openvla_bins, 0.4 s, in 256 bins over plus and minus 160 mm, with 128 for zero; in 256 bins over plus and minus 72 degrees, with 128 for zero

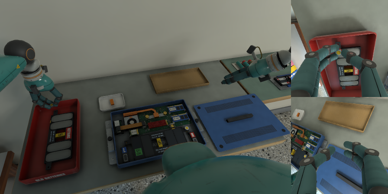R 324 -65 665, -58 28 77, 71 -29 64, 19, tips 0 -18 145, 12 17 147, -12 17 147. L -369 26 663, -3 66 75, 100 -3 7, 5, tips 0 12 145, 12 -9 146, -12 -10 147. Base. Camera 592, 2 -65 -76

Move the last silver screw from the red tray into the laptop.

85 169 115 112 151 126 38 128 128 128 128 128 128 128 128 128 177 141 108 129 120 118 0 128 128 128 128 128 128 128 128 128 128 128 128
